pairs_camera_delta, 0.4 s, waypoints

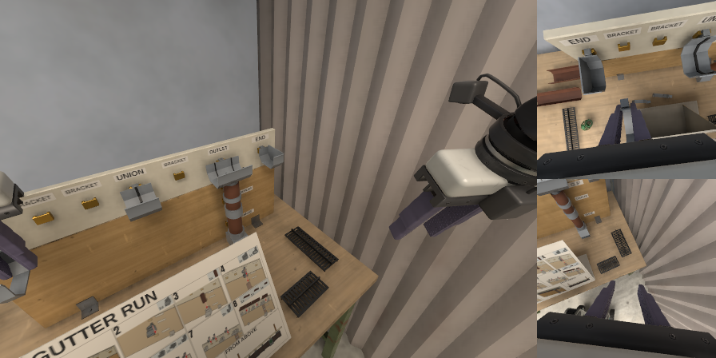R 242 81 356, -3 60 80, 99 -6 9, 52. L -415 141 358, -12 73 67, 81 -33 49, 19. Base. Camera 658, 0 -84 -54

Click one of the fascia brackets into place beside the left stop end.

R: position x=+0 y=+0 z=+0 | L: position x=-41 y=-56 z=+58 rotation rx=+0.0 ry=-0.7 rz=+0.1 grip=-19 | base forward=+0 left=+0 turn_left=+0.0
